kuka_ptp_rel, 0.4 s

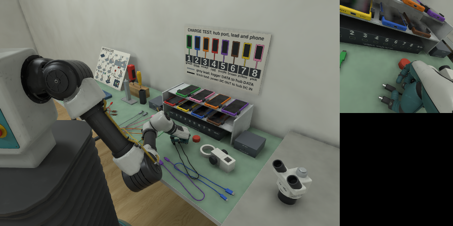R joints -16 32 103 -6 -68 90, 356 -464 761, 19 8 -98, 34 -94 -1, 9, tips 18 30 106, 18 64 108, 6 43 74, -10 40 66, -21 39 60. Torso joints 359. Base. Camera -463 -483 1442, 85 7 -52, 6 -100 -4

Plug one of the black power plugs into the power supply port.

PTP_REL {A1 1.33, A2 -2.11, A3 -3.22, A4 -1.67, A5 2.19, A6 -1.01}
GRIP(6.9)
SET_thumb({thumb_x -0.1, thumb_y 2.4, thumb_z 0.6})
SET_index({index_x 0.5, index_y -3.0, index_z 0.0})
